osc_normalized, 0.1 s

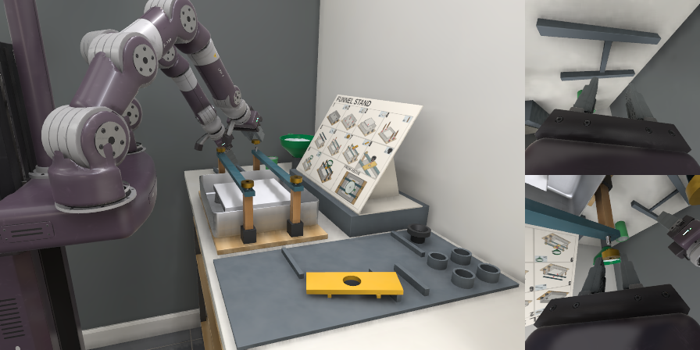R 473 281 197, 52 58 -63, -75 67 0, 29. L 425 490 79, 45 36 -82, -16 93 33, 50. Base. Camera 192 -804 406, 26 92 -30, 96 -27 -1

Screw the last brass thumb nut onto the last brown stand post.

[0.002, -0.002, -0.027, 0.000, 0.000, 0.000, 1.00, 0.000, 0.000, 0.000, 0.000, 0.000, 0.000, -0.07, 0.000, 0.000, 0.000]
